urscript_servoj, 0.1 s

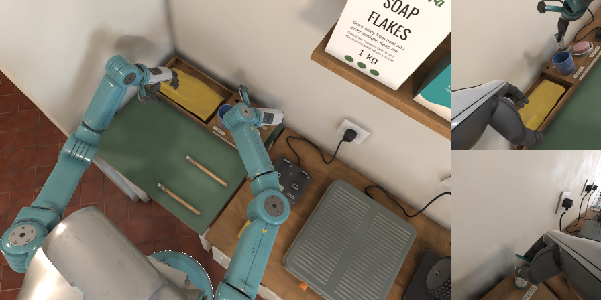R joints 89 10 -77 54 27 -87 134, 738 -178 108, 57 12 -82, 18 -98 -2, 5, tips 16 34 124, 17 54 125, 5 56 125. L joints 73 16 -24 75 39 -94 -1, 651 174 163, -1 1 -100, -90 43 1, 62, tips 15 -8 124, 21 -85 125, 4 -86 125. Torso joints 279. Base. Camera 154 -203 1106, 37 11 -92, 35 -93 3
servoj([1.5474, 0.1749, -1.3412, 0.9350, 0.4732, -1.5271, 2.3345]) # right
rq_move(241) # right
set_thumb([0.016, 0.034, 0.124]) # right
set_index([0.017, 0.054, 0.125]) # right
set_middle([0.005, 0.056, 0.125]) # right
servoj([1.2808, 0.2706, -0.4273, 1.3118, 0.6867, -1.6345, -0.0163]) # left
rq_move(89) # left
set_thumb([0.015, -0.008, 0.124]) # left
set_index([0.021, -0.085, 0.125]) # left
set_middle([0.004, -0.086, 0.125]) # left
set_torso([0.279])
set_base([0.000, 0.000, 0.0000])

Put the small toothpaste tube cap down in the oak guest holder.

servoj([1.5411, 0.1717, -1.3421, 0.9266, 0.4704, -1.5191, 2.3359]) # right
rq_move(255) # right
set_thumb([0.022, 0.059, 0.115]) # right
set_index([0.020, 0.039, 0.119]) # right
set_middle([0.005, 0.051, 0.122]) # right
servoj([1.2816, 0.2699, -0.4275, 1.3088, 0.6866, -1.6330, -0.0173]) # left
rq_move(90) # left
set_thumb([0.015, -0.009, 0.124]) # left
set_base([0.000, 0.000, -0.0002])
